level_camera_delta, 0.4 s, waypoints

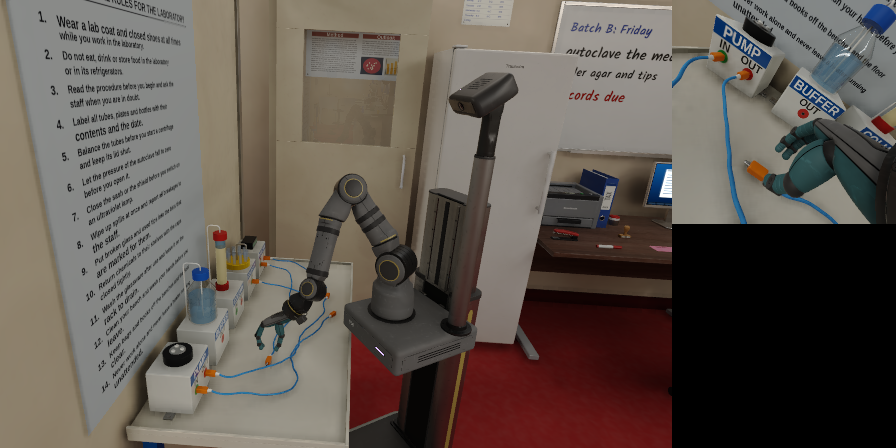R -158 767 1051, -8 98 -19, -99 -5 15, 30, tips 13 18 104, 20 61 105, 5 61 106. Base. Camera 813, 2 34 94, 100 -5 0

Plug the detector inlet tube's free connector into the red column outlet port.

R500533499500500500490t500504500i500494500m500494500 B500500500
